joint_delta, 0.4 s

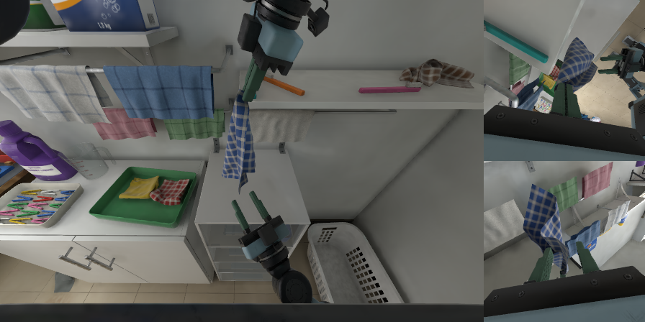R joints 3 8 -36 126 78 5 -82, 388 -7 1035, 81 47 35, -51 86 -1, 43. L joints 154 -8 -113 62 124 -101 163, 481 -13 1276, 19 31 -93, -94 -22 -26, 2. Torso joints 472. Base. Head 0 43. Camera 151 0 1398, 73 0 -68, 0 -100 0

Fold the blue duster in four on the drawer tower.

R542540461497616558411500 L500500500501500500501499 B500500500
